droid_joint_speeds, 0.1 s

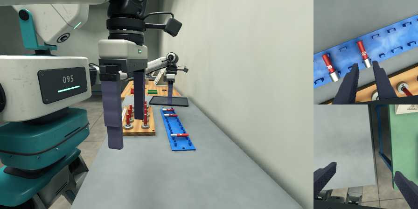R joints 120 37 -91 98 116 -103 64, 420 -160 225, 0 0 -100, 0 -100 0, 128. L joints 76 72 -55 84 -88 109 16, 440 469 109, 0 -14 -99, 6 -99 14, 31. Torso joints 333. Base. Camera 533 -454 367, -18 94 -29, 98 19 2

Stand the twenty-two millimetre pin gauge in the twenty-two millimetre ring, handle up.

[0.00, 0.00, 0.00, 0.02, 0.00, 0.01, 0.01, 0.00, 0.30, -0.52, -0.58, -0.65, -0.18, 0.21, 0.30, 0.76, 0.005, 0.000, 0.000, 0.00]
